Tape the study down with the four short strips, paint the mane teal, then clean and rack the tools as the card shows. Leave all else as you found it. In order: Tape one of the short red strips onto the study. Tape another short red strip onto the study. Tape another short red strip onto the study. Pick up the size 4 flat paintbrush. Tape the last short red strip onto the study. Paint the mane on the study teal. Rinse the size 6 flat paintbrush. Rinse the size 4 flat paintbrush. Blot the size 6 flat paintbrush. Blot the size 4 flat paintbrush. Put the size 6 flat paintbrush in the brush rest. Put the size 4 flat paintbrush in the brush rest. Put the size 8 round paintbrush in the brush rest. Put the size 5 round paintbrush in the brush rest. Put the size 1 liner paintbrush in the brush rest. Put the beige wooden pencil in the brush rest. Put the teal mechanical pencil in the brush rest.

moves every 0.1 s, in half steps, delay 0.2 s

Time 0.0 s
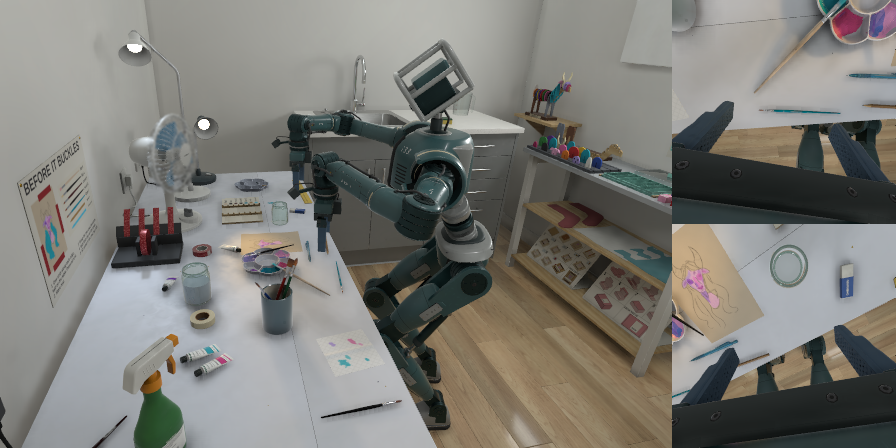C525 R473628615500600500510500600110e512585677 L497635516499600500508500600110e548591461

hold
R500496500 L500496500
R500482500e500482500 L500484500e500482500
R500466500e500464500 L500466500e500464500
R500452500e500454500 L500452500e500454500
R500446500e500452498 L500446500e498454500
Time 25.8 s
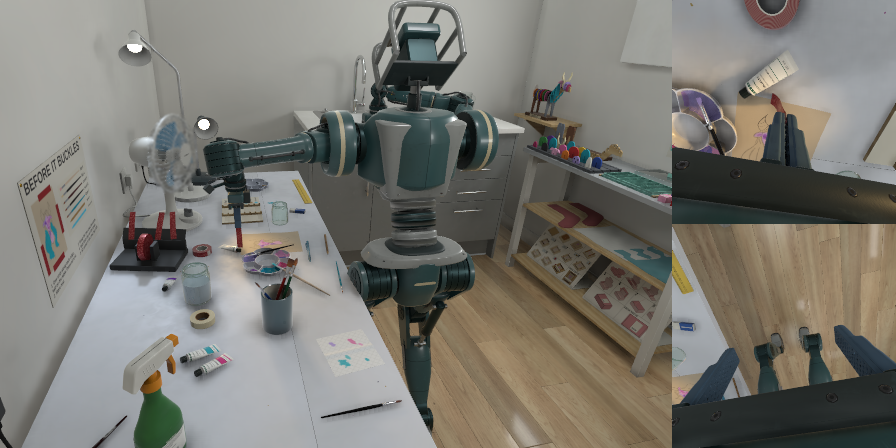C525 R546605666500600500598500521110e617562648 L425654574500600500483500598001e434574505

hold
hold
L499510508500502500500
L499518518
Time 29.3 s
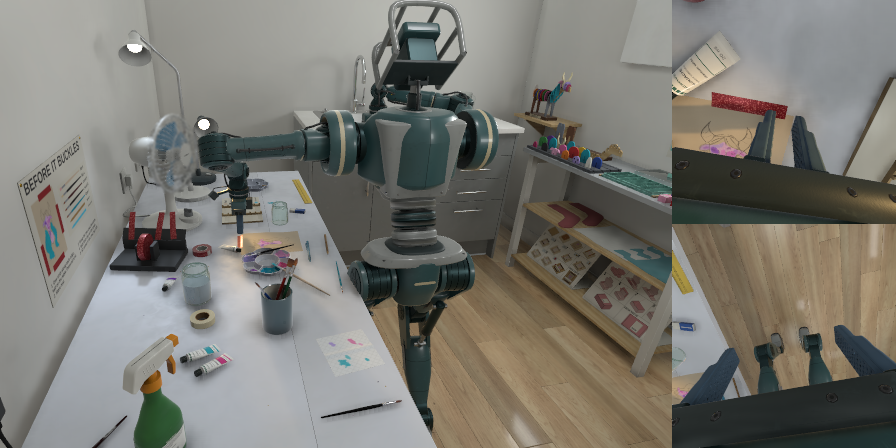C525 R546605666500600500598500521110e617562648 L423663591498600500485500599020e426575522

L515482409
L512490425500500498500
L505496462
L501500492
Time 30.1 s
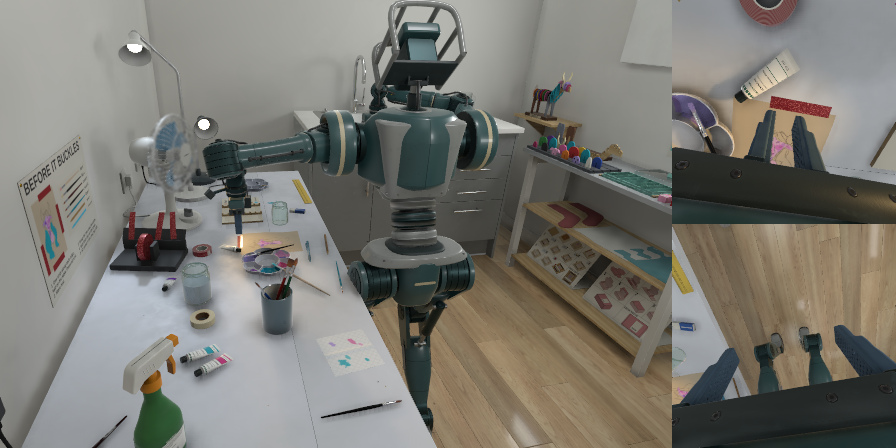C525 R546605666500600500598500521110e617562648 L426657573500600500484500599020e435575504

L501544486500498502500
L500540488500496502500
L501532492
L500524498
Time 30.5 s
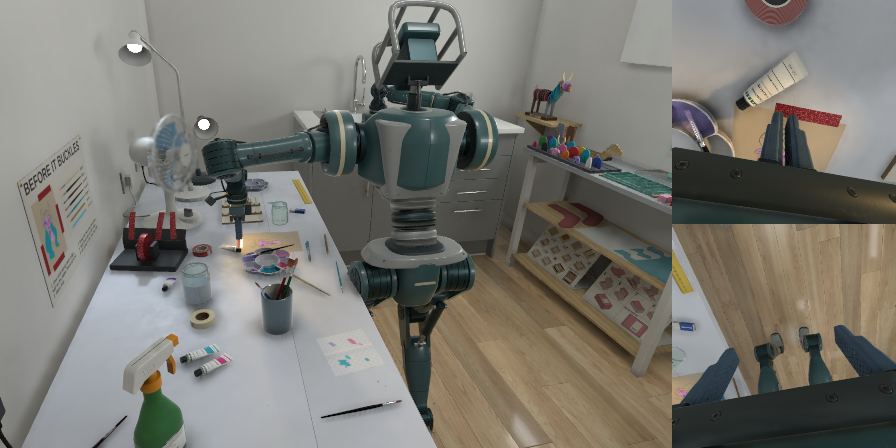C525 R546605666500600500598500521110e617562648 L426665571499600499483500599000e434574505

L500520500
L500518500
L500512500
hold
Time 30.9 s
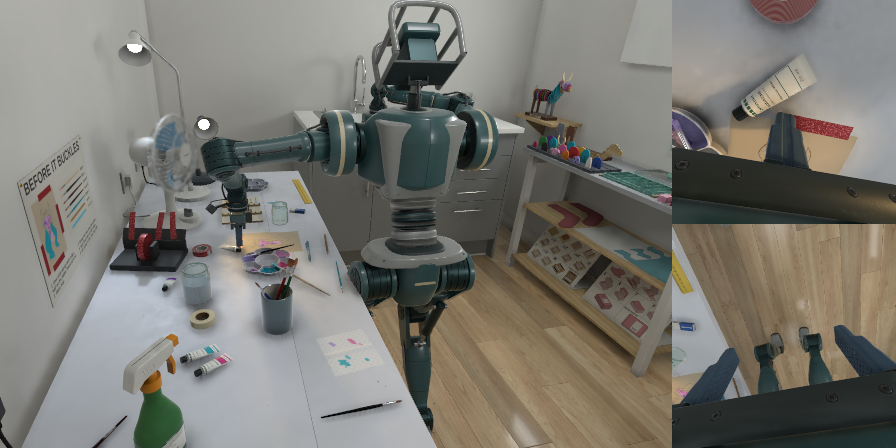C525 R546605666500600500598500521110e617562648 L426670570499600499482501598000e433574507

hold
L500512500500500502500e500506500
L500514500
L500514500502500490500
L500512500504500478500
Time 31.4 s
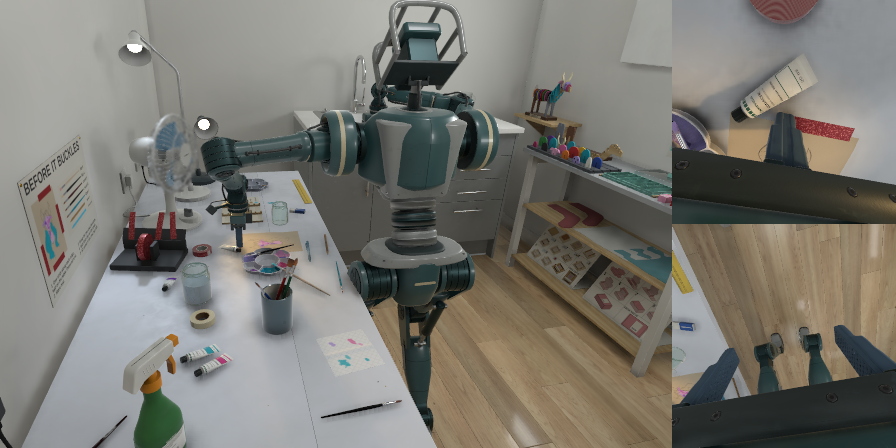C525 R546605666500600500598500521110e617562648 L426670570498600499482500598000e433575507

L500502500503500482500
L500492502501500494500
L498490512498500512500
L496494522496500522500
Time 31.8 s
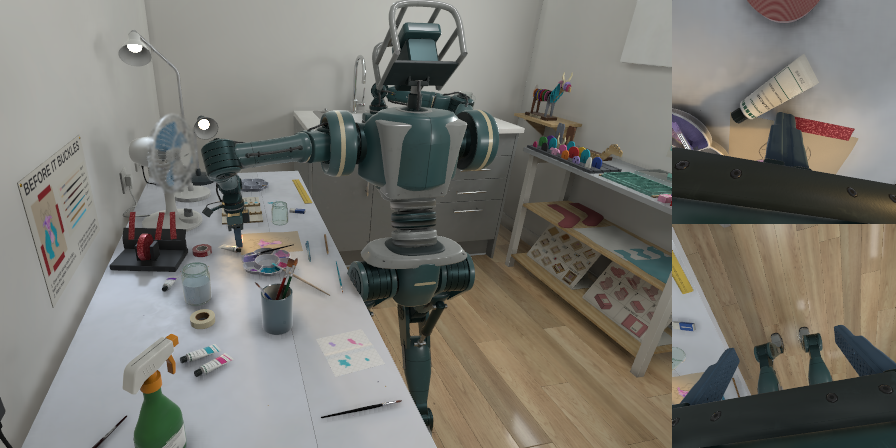C525 R546605666500600500598500521110e617562648 L426669570507600501482500598000e433575506

L497510518497500518500
L499522508499500506500
L500518500502500488500
L500512500504500476500
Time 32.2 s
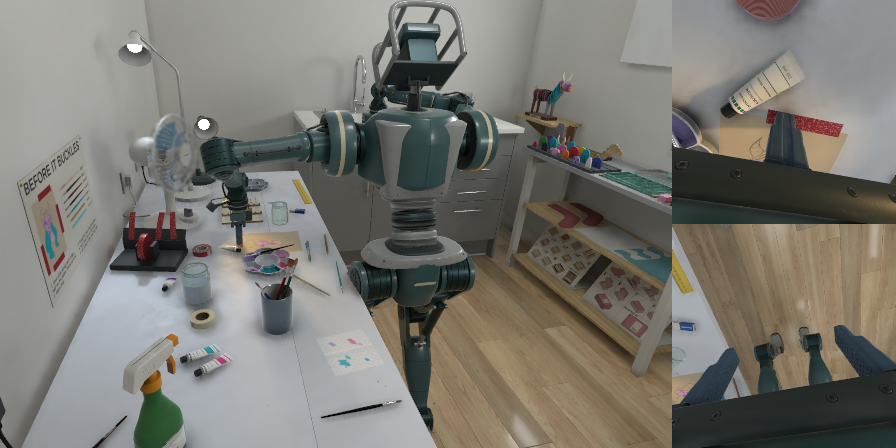C525 R546605666500600500598500521110e617562648 L426670574497600499482500598000e431574510

L500502500503500482500
L500492500
L498490512498500510500
L496494522496500522500
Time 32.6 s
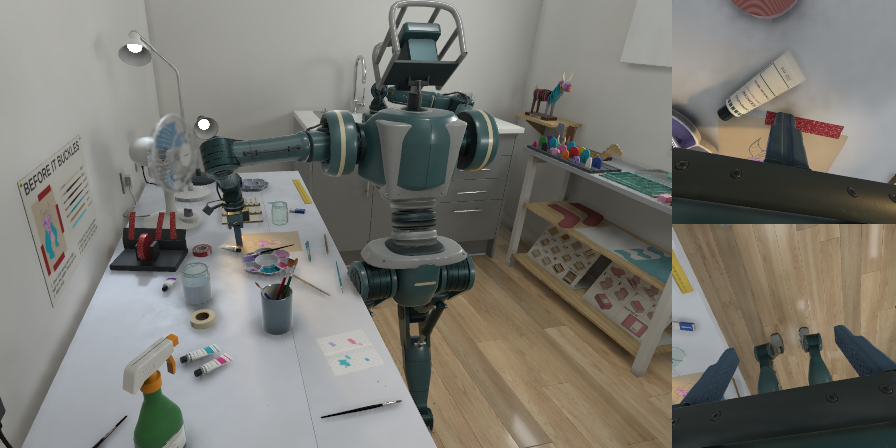C525 R546605666500600500598500521110e617562648 L425669573507600501482500598000e431575510

L497510518497500518500
L499522506499500506500e495508515
L500518500502500488500
L500512500504500476500
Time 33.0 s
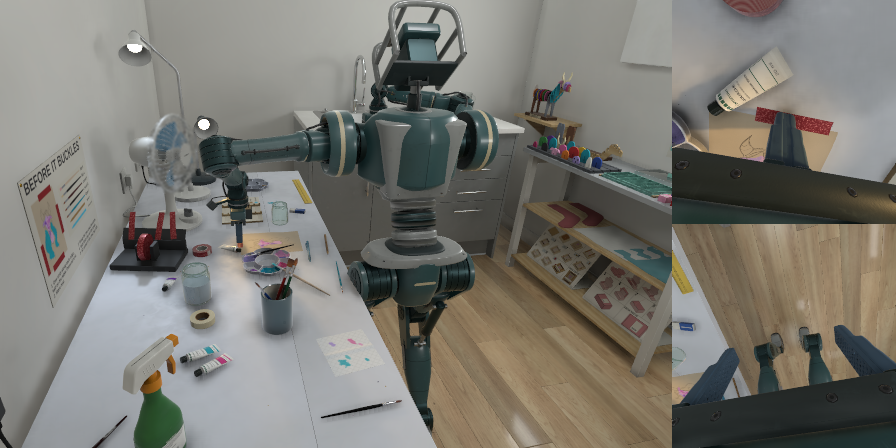C525 R546605666500600500598500521110e617562648 L425670577497600499482500598000e430575513

L500502500504500480500
L500492500501500494500
L498490512498500512500
L496494522496500522500
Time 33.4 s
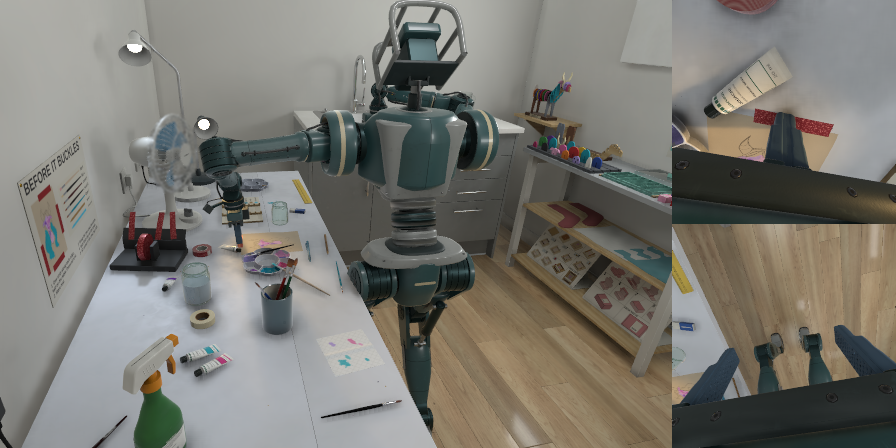C525 R546605666500600500598500521110e617562648 L425669577508600501482500598000e430575512

L497510518497500518500
L499522508499500504500
L500518500502500488500
L500512500504500478500
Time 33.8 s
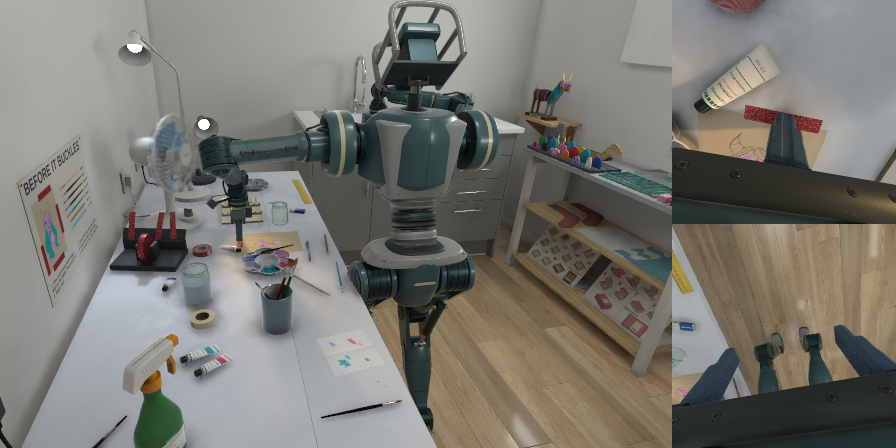C525 R546605666500600500598500521110e617562648 L424670580497600499482501598000e428575516

L500502500503500482500
L500492502
L498490512498500510500
L496494522496500522500
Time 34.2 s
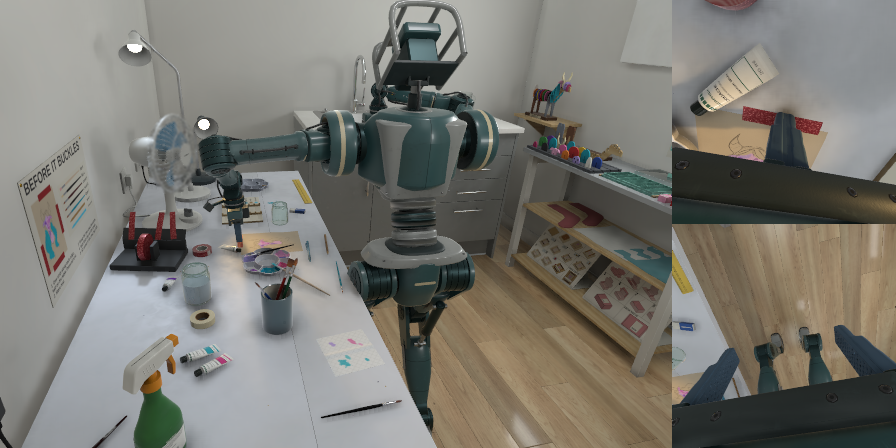C525 R546605666500600500598500521110e617562648 L424670580507600501482501598000e429575516

L499510518497500518500
L499522506499500506500
L500518500502500488500
L500512498504500476500
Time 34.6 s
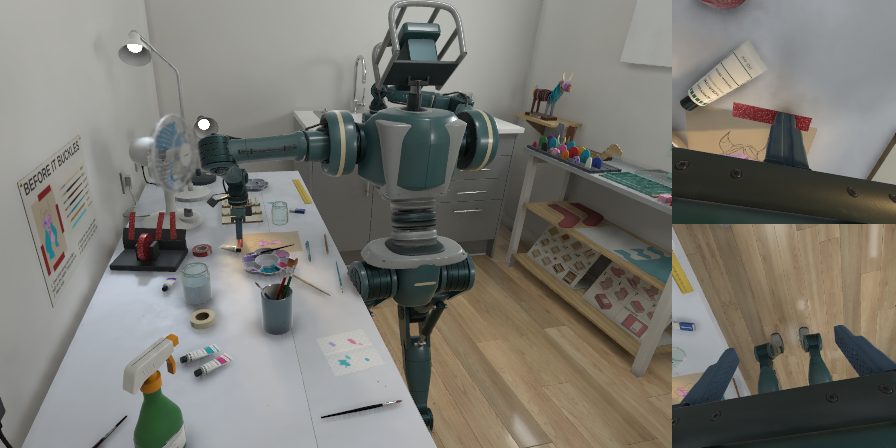C525 R546605666500600500598500521110e617562648 L424670583497600499482501598000e427575520

L500502498504500480500
L500492500501500494500
L498490510498500512500
L496494522496500522500
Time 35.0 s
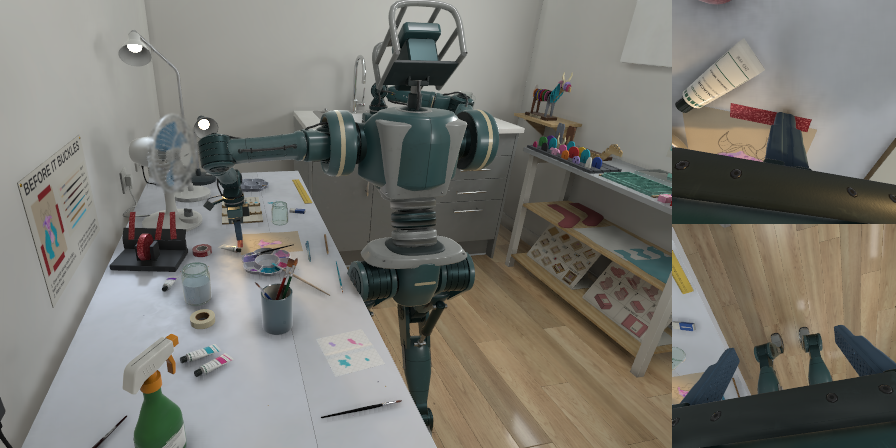C525 R546605666500600500598500521110e617562648 L424670583508600501482500598000e427575519

L497510518497500518500
L499522508499500504500
L498518500502500488500
L498512500504500478500
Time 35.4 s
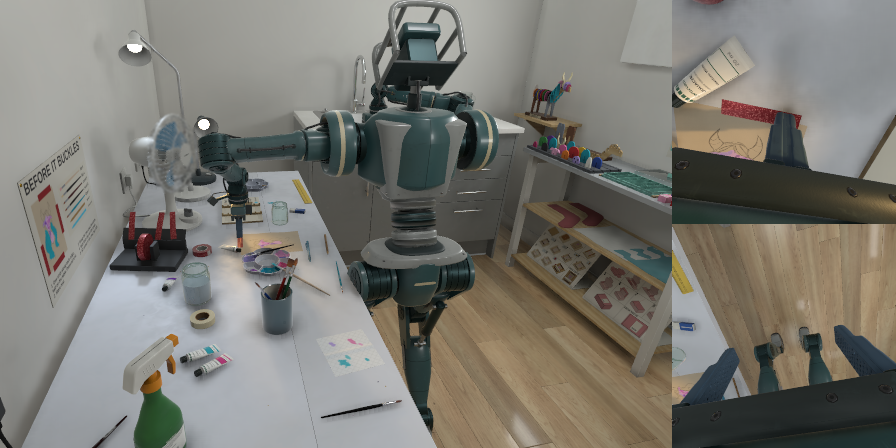C525 R546605666500600500598500521110e617562648 L423670586497600499482501598000e426575523

L500502500503500482500
L500492502501500494500
L496490511498500510500
L496494522496500522500
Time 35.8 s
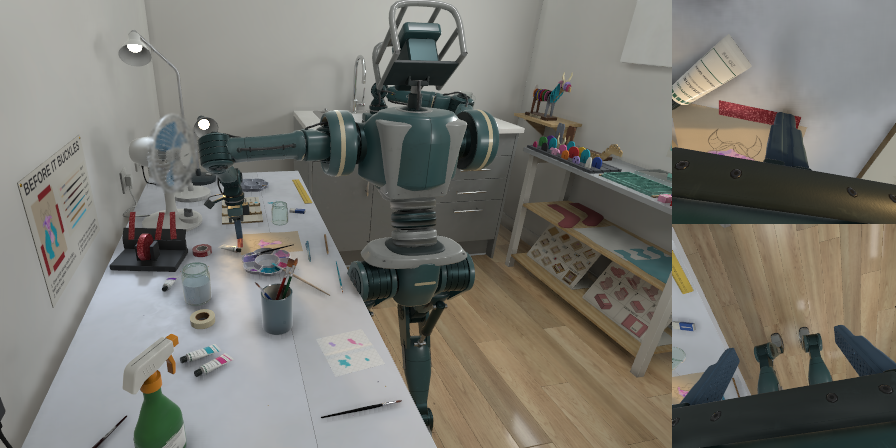C525 R546605666500600500598500521110e617562648 L423670586507600501482500598000e426575522

L497510518497500518500
L499522508499500506500
L498518500502500488500
L500514500504500476500
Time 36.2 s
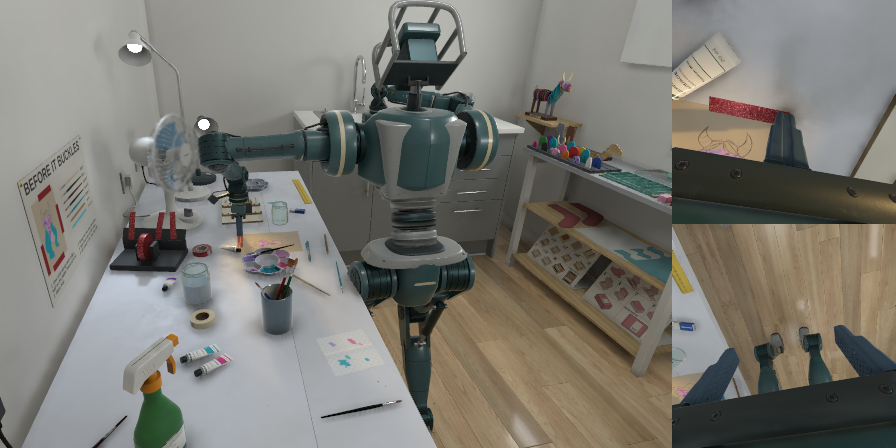C525 R546605666500600500598500521110e617562648 L423670589497600499482501598000e425575526

L500514500503500482500
hold
hold
L500496500500500498539
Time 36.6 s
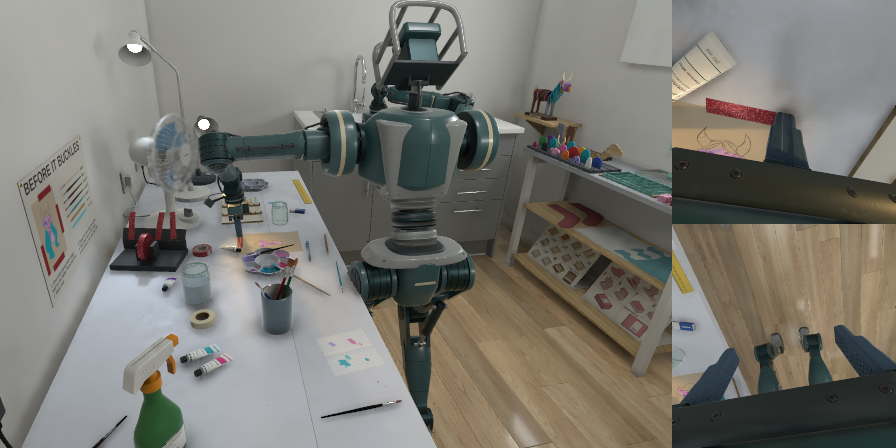C525 R546605666500600501598500521110e617562648 L423670589507600501482501598000e425575526

L500478498500500500500
L498450498501502506500e512502466
L495428493500502512500e514504456
L480416486504504511500e520506445
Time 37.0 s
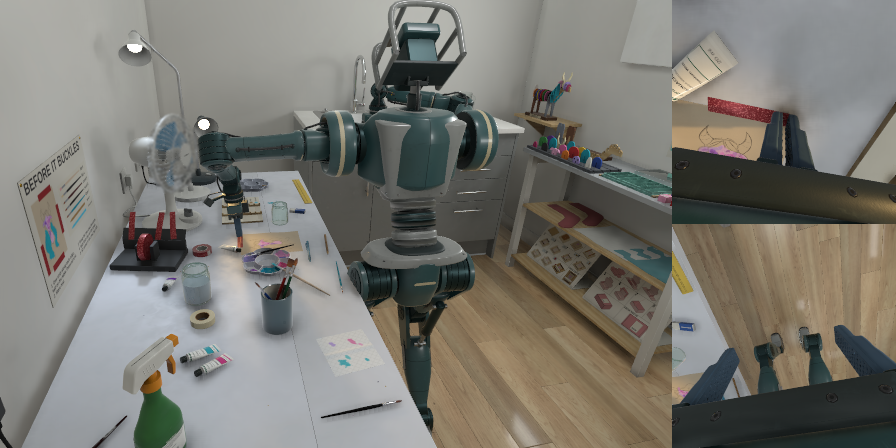C525 R546605666500600500598500521110e617562648 L422667589507600500482501598014e426575522

L465414481509506508500
L456412476511506504500
L450412472512508502500
L443422469512510500500
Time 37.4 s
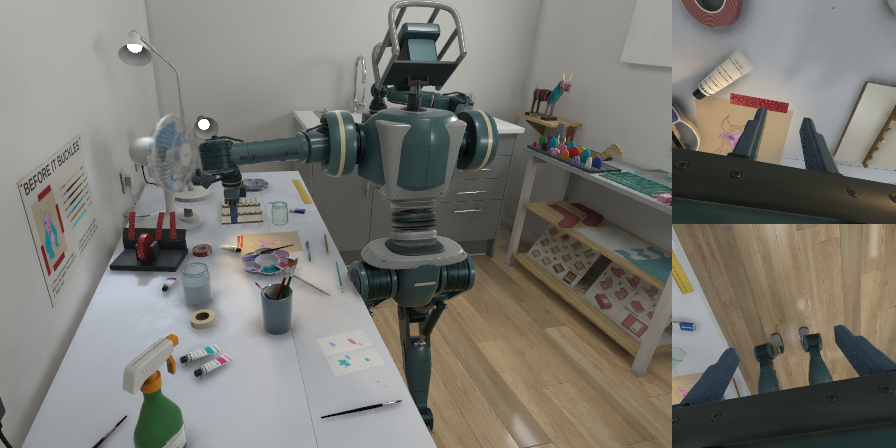C525 R546605666500600500598500521110e617562648 L417649586499600505485495599039e431576510

L437434468512510500500e520510467
L429452465512508502500e517512475
L422468461512508502500e514512480
L413484455512508502500e511510486
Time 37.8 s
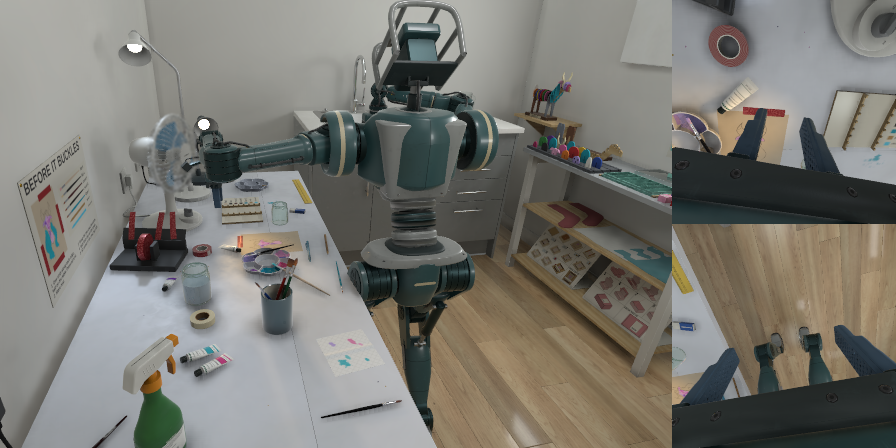C525 R546605666500600500598500521110e617562648 L405633580499599514492486599039e436578502

L409494453514508503500
L406500450513508505500
L406500450511508504500
L407500452511508504500
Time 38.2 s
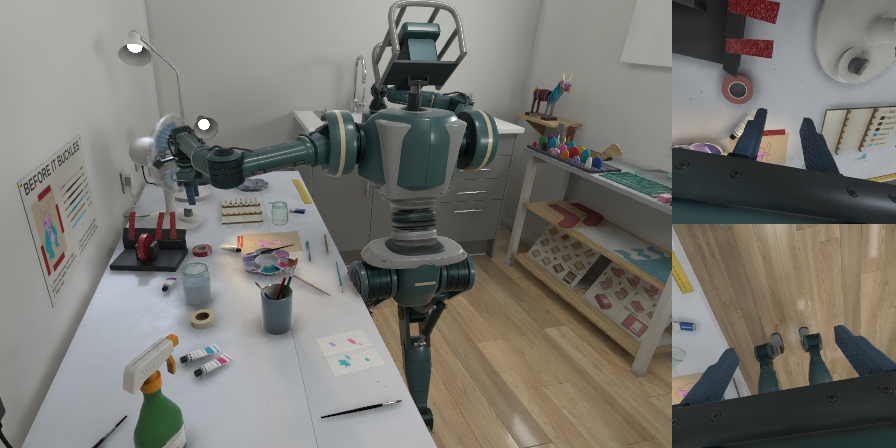C525 R546605666500600500598500521110e617562648 L386630570498597523498477597039e437579501

L413500455511506504500
L444500471508504503500
L479500490
L498500502
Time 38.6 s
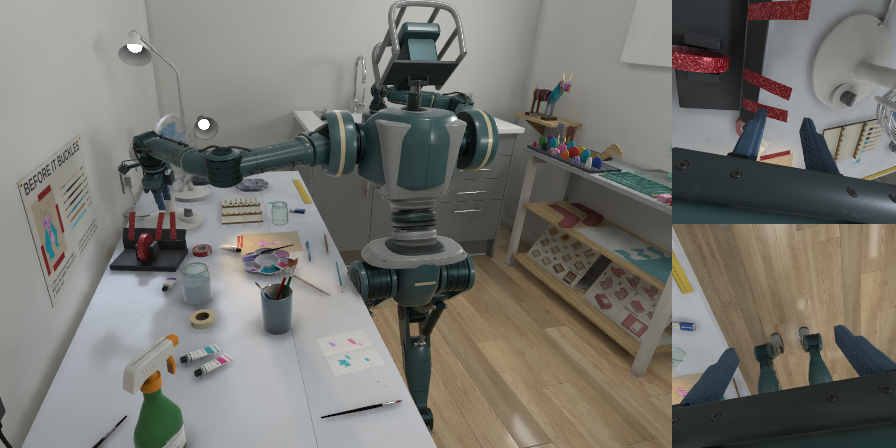C525 R546605666500600500598500521110e617562648 L368630559498595530503470595039e434579505

L500500502500500502500
L500504502
L501524508e500508502
L499542516e496514509
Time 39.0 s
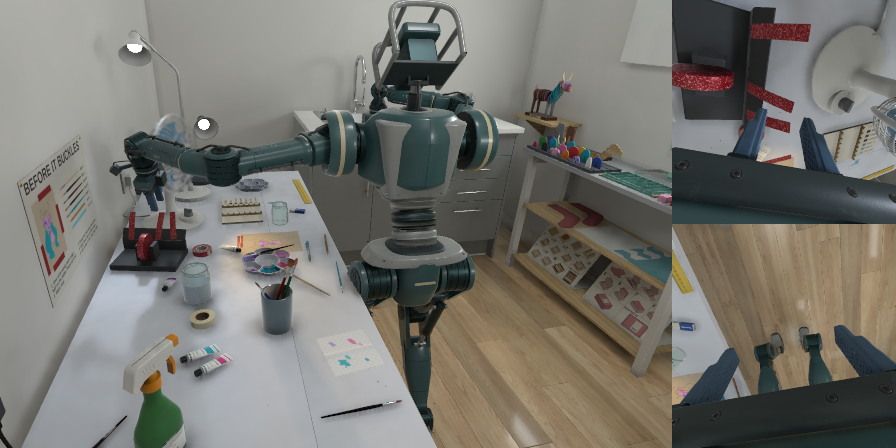C525 R546605666500600500598500521110e617562648 L367630559497595531504469595039e434579505

L499544518e494506511
L497536514e494504511
L498534510e497500508
L498528510e497502508
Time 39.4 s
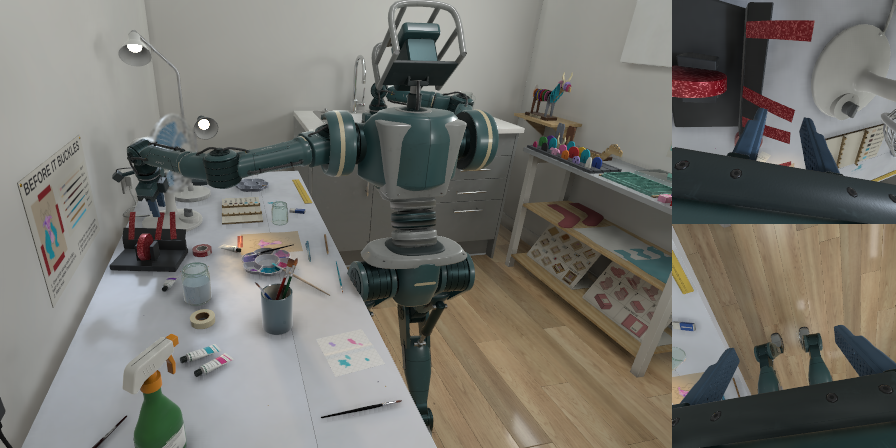C525 R546605666500600500598500521110e617562648 L367638562497595531504469595039e433581507

L501518506
hold
hold
hold
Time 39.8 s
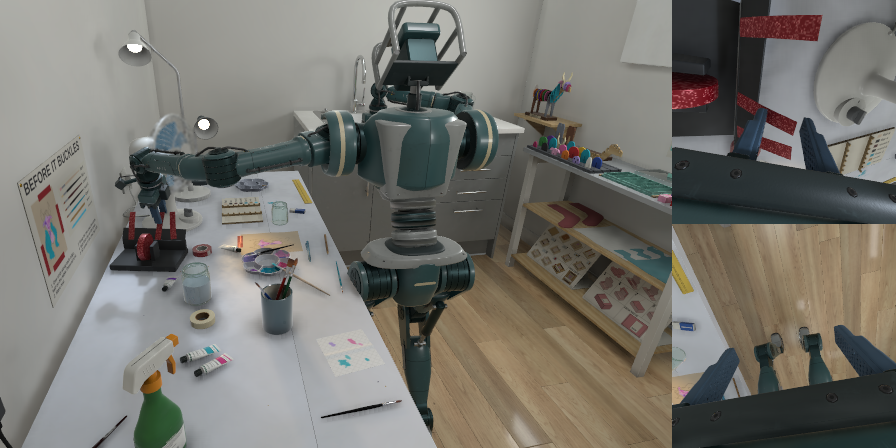C525 R546605666500600500598500521110e617562648 L366642564497595531504469595039e433581508

L500500498500500500461
hold
hold
hold
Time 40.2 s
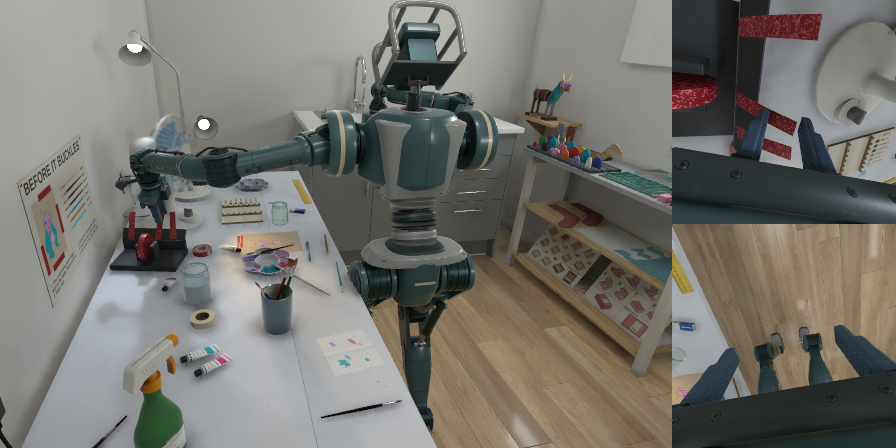C525 R546605666500600500598500521110e617562648 L367642564497595531504469595026e433581508

hold
hold
hold
hold
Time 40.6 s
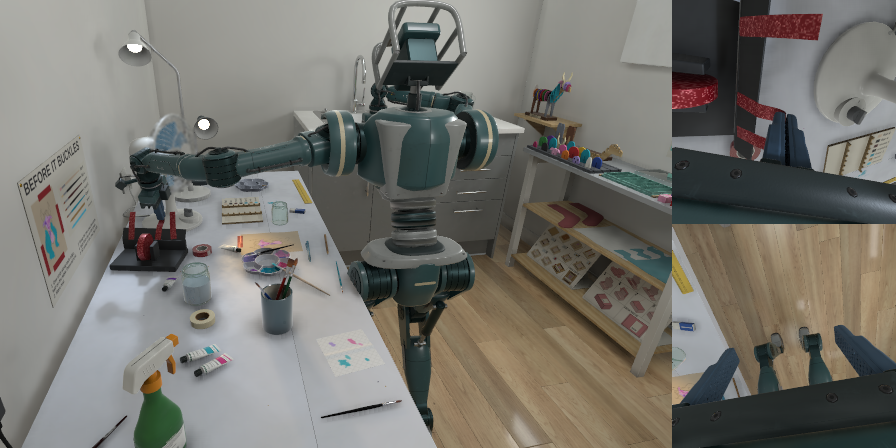C525 R546605666500600500598500521110e617562648 L367642564497595531504469595001e433581508

L498496487
L498492475
L498492467
L500492469
L500490469
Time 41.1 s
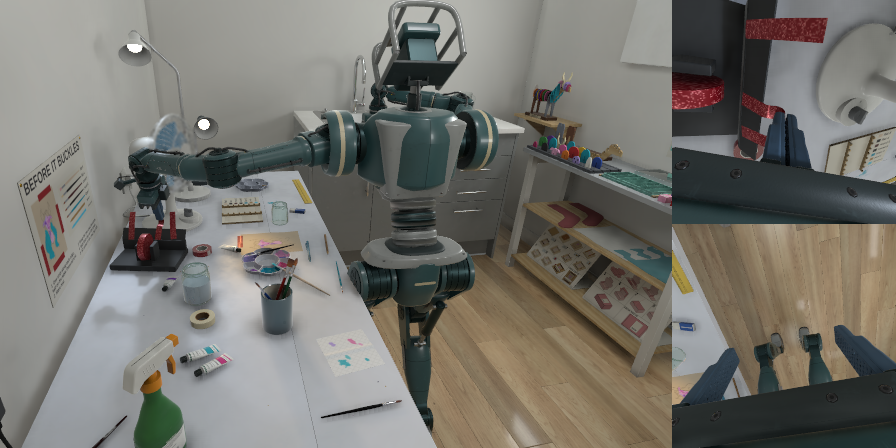C525 R546605666500600500598500521110e617562648 L366641560497595531504469595001e434581506

L500490469
L500490469
L498490469
L499484471
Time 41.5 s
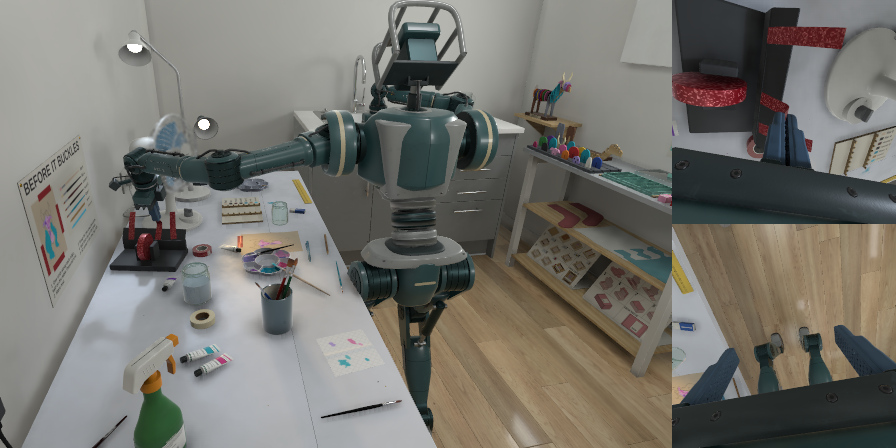C525 R546605666500600500598500521110e617562648 L366639554497595531504469595001e436581503

L500476476
L502470478
L499460482
L505440485500502502500
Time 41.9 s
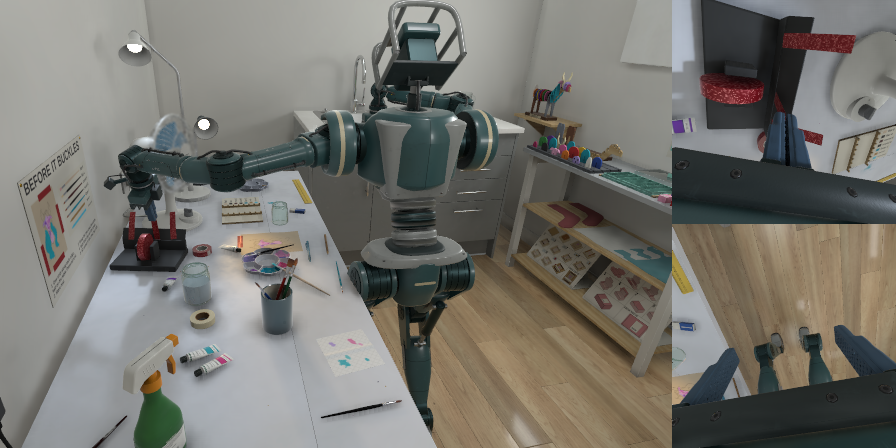C525 R546605666500600500598500521110e617562648 L366636548497595530504470595001e437581501

L514430488499504504500
L541444487497514506500
L568476484491524506500e539506454
L584496485489532506500
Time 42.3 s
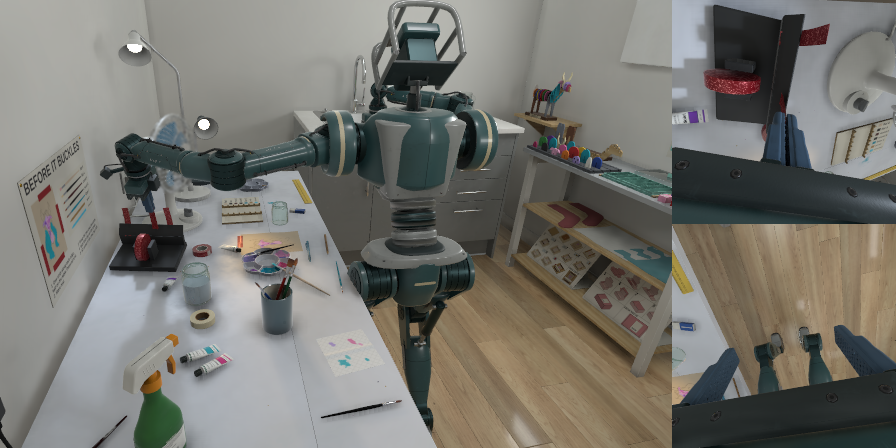C525 R546605666500600500598500521110e617562648 L369624545496595530507470595001e440579497

L591500492489536506500
L590502507489538506500
L587504522487538506500
L583504538487536504500
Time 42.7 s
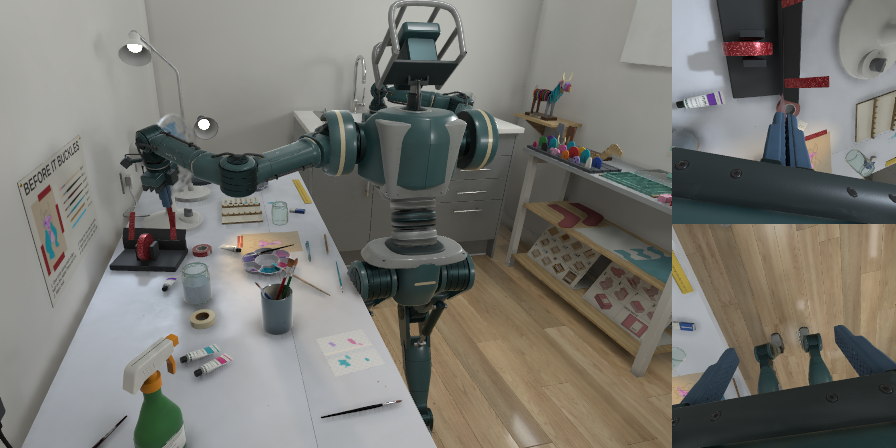C525 R546605666500600500598500521110e617562648 L386623543497597523530479593001e450579487

L580504551487536504500e498496502
L577504559487538502500
L572504562489538502500
L566508563489538502500
